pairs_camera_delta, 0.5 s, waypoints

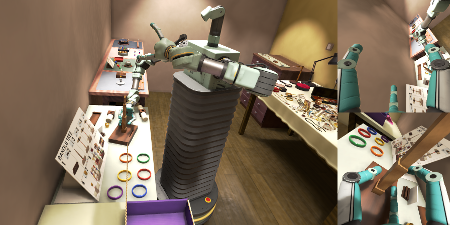R -298 60 1413, -16 68 -71, -97 -24 0, 61, tips 0 -39 146, 34 20 146, -31 18 146. L -64 -288 935, -48 -42 77, 77 22 60, 142, tips 0 82 147, 71 -41 147, -71 -41 147. Base. Camera 890, 11 -86 -49

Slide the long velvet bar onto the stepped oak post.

R: position x=+9 y=-39 z=+43 rotation rx=-0.1 ry=+2.4 rz=-1.0 grip=-1 thumb thumb_x=+0 thumb_y=+1 thumb_z=+0 index index_x=+0 index_y=+0 index_z=+0 middle middle_x=-1 middle_y=+1 middle_z=+0 | L: position x=+0 y=+0 z=+0 rotation rx=+0.1 ry=+0.0 rz=+0.0 | base forward=+0 left=+0 turn_left=+0.0
